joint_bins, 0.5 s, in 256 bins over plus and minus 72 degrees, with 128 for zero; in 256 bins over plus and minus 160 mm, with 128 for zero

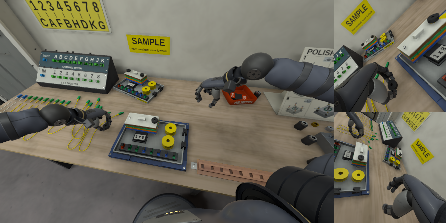R joints 126 81 -119 127 88 -56 17, 450 -280 975, 0 0 -100, 87 50 0, 40, tips 14 19 124, 24 74 125, 6 74 125, -10 40 66, -21 39 60. L joints 102 56 -119 112 68 -36 34, 532 190 851, 0 0 -100, -83 56 0, 22, tips 15 -28 124, 24 -66 125, 7 -65 125, -10 -43 56, -22 -42 51. Torso joints 622. Base. Head -15 48. Camera 126 -21 1332, 65 -17 -74, -26 -97 0

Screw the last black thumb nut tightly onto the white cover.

128 128 128 128 128 128 128 105 128 128 128 128 128 128 128 128 128 128 128 128 128 128 128 137 119 137 139 114 94 183 20 128 128 128 128 128 128 128 128 128 128 128 128 128 128 128 127 128 128 128 128 128
